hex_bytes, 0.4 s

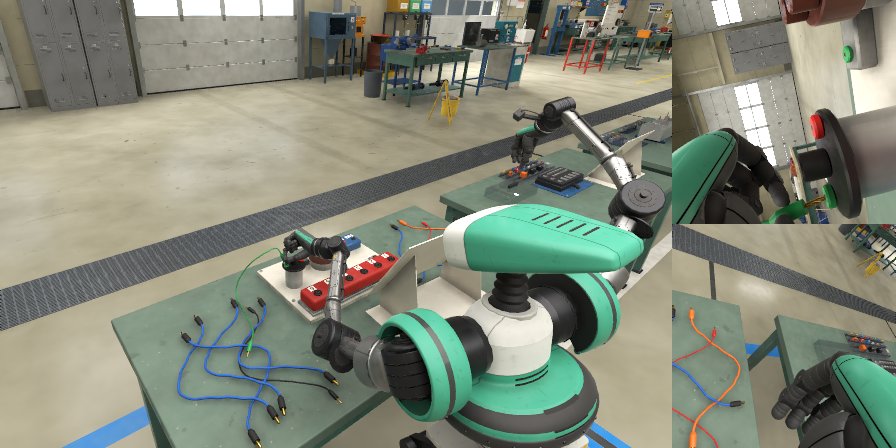R 602 456 1281, -1 100 1, -6 -1 100, 27, tips 15 26 124, 21 68 126, 4 68 125, -12 69 122, -28 71 109. L -150 775 1172, -88 46 -10, 18 12 -98, 1, tips 14 -33 108, 19 -54 109, 6 -45 63, -10 -43 56, -22 -41 52. Base. Camera 917, 2 48 88, 100 -4 0

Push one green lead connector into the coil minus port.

800800800800800800B5F80080080080080080080080080080080080080080080084A80C824800800800FFF800800800800800800800800800800800800800800800800800800
